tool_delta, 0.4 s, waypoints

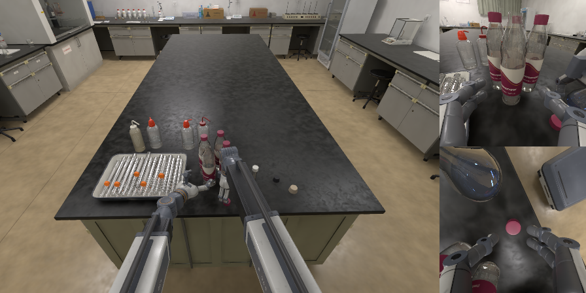R 35 796 615, 0 100 1, -41 1 -91, 46, tips 0 -32 145, 12 31 147, -12 31 147. L -91 721 650, 38 31 87, 91 0 -40, 87, tips 0 53 146, 12 -52 147, -12 -52 147. Camera 862, 0 64 77, 100 0 0

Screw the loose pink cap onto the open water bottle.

R500500505500500500501t500499500i500501500m500500500 L502500506500500500501t500499500i500500500m500500500
